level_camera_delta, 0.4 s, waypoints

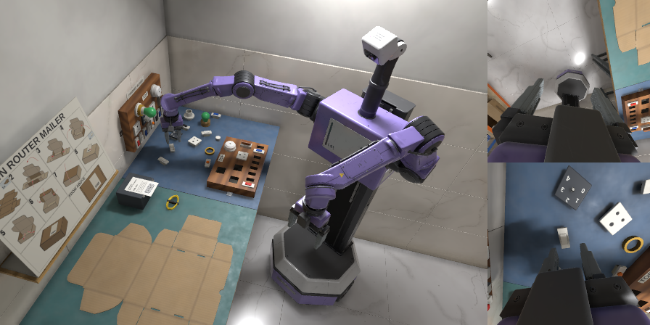R -253 1087 1261, 1 100 0, 95 -1 31, 44. L 255 889 625, 0 100 0, -69 0 72, 94. Base. Camera 1162, 5 69 72, 100 -7 0

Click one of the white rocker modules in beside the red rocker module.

R488548506500503501500 L500500500500500500500 B500500500
